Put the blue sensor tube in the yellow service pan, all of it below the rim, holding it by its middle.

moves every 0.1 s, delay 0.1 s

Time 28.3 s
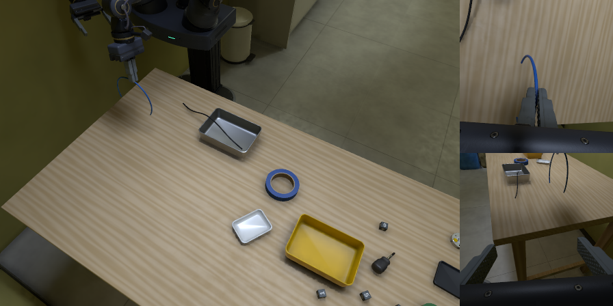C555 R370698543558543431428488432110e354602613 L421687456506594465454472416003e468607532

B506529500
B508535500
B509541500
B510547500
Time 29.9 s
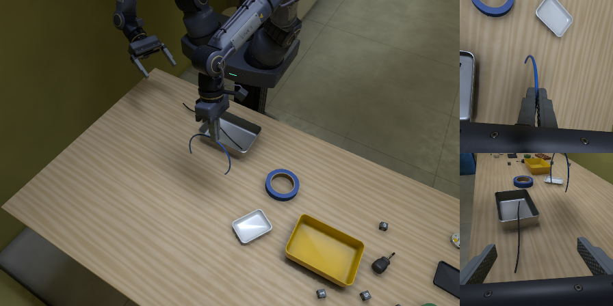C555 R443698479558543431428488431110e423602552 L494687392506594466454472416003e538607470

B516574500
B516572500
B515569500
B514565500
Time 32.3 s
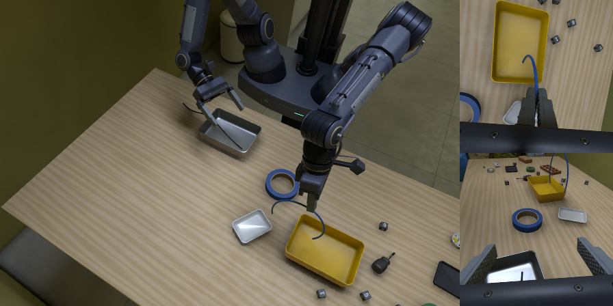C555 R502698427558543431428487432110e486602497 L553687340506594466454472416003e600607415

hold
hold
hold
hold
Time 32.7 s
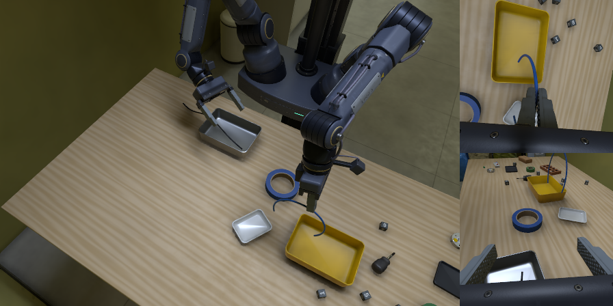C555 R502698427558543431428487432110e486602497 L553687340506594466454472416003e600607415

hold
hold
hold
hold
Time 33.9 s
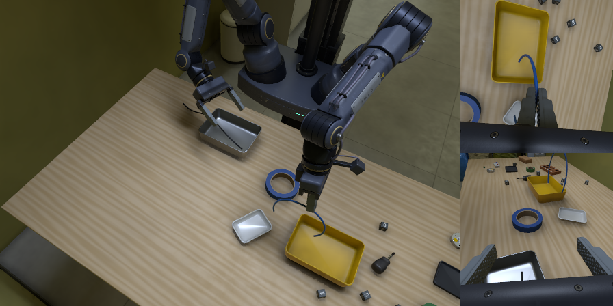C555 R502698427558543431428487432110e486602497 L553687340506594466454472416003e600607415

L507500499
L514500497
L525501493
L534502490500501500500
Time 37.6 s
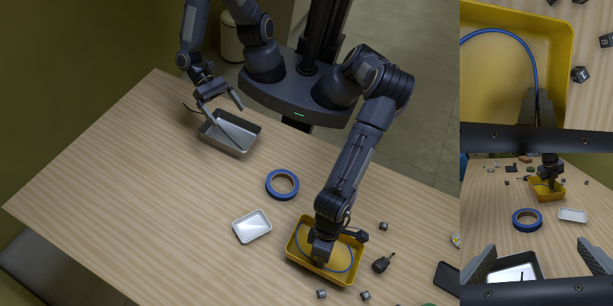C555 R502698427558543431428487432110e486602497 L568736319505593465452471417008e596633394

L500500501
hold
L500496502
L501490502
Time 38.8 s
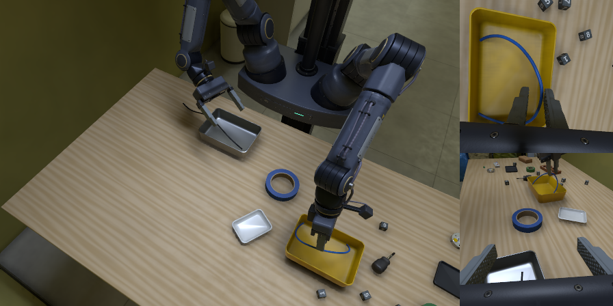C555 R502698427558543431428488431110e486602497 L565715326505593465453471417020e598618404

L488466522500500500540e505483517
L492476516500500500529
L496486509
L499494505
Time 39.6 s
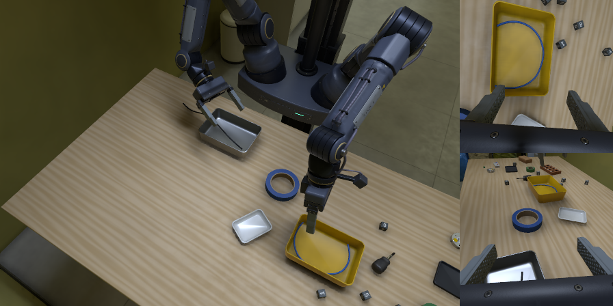C555 R502698427558543431428488432110e486602497 L558699338505593464453471417085e600609413

hold
hold
hold
hold
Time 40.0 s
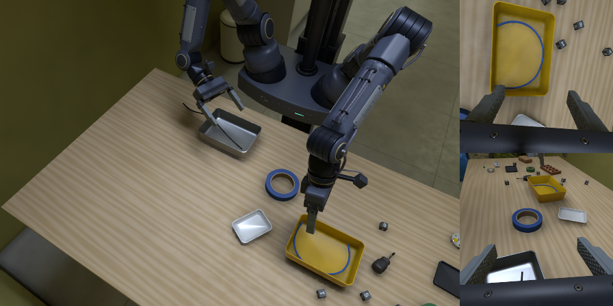C555 R502698427558543431428487432110e486602497 L558699337505593464453471417085e600609413

hold
hold
hold
hold
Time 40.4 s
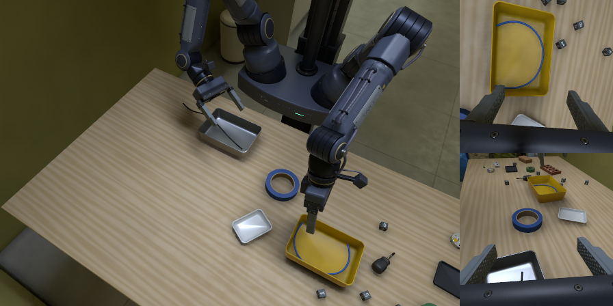C555 R502698427558543431428487432110e486602497 L558699337505593464453471417085e600609413

done
